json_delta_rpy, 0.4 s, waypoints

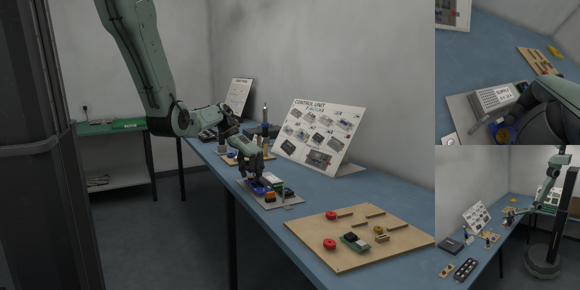R 474 292 842, 0 0 -100, 60 -80 0, 21, tips 20 28 149, 20 84 150, 8 53 89, -13 48 80. Base. Camera 121 -662 1255, 22 93 -27, 97 -25 -5

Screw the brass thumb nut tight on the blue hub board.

{"arm": {"position": {"x": 0.0, "y": 0.2, "z": -1.2}, "rotation": {"roll": 0.1, "pitch": 0.0, "yaw": 0.1}, "grip": 0.11, "thumb": {"thumb_x": 0.0, "thumb_y": 5.0, "thumb_z": 0.0}, "index": {"index_x": 1.0, "index_y": -7.0, "index_z": 0.1}, "middle": {"middle_x": -0.1, "middle_y": -0.1, "middle_z": -0.2}, "ring": {"ring_x": 0.0, "ring_y": -0.2, "ring_z": -0.9}}}
